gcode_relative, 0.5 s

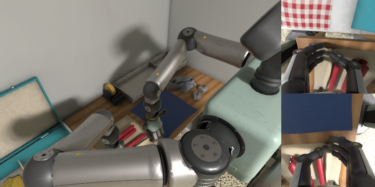R 394 48 16, -1 -1 -100, -100 1 1, 6, tips 0 -8 138, 23 16 144, 0 16 144, -23 16 143. L 402 275 18, -1 0 -100, 100 -1 -1, 14, tips 0 12 139, 23 -19 145, 0 -19 144, -23 -19 145. Base. Camera -5 495 886, 53 -50 -69, -70 -71 -3

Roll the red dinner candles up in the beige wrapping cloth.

T1 G91 G1 X-3.6 Y-0.6 Z0.4 A-0.1 B0.5 C0.0 S26.8
T1 M100 (thumb) 0.0 -15.9 6.7
T1 M100 (index) 0.0 6.8 2.1
T1 M100 (middle) 0.0 7.0 2.8
T1 M100 (ring) 0.0 6.9 2.8
T2 G91 G1 X-3.8 Y-0.2 Z-0.2 A-0.1 B0.5 C0.0 S28.0
T2 M100 (thumb) 0.0 -6.3 -1.3
T2 M100 (index) 0.0 3.6 -0.3
T2 M100 (middle) 0.0 5.0 -0.2
T2 M100 (ring) 0.0 4.4 -0.2
